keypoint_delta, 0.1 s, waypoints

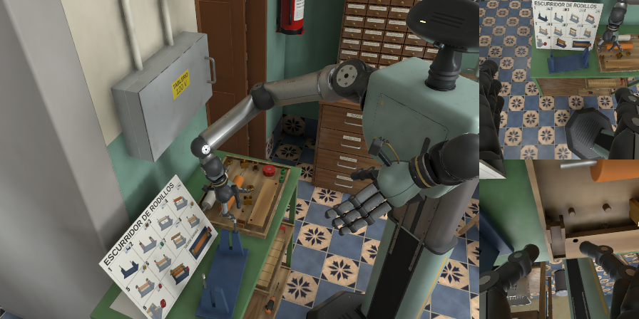R -55 1103 1040, 32 95 -6, 34 -5 94, 46, tips 0 -32 145, 23 101 130, 0 31 147, -23 101 130. L 203 574 573, -67 68 31, 43 2 90, 126, tips 0 76 145, 23 -74 147, 0 -74 147, -23 -74 147. Base. Camera 1195, -2 63 77, 100 3 0

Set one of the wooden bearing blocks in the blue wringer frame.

R510530495503500509497500491t500505500i500501499m500495500r500501499 L500500500 B500500500
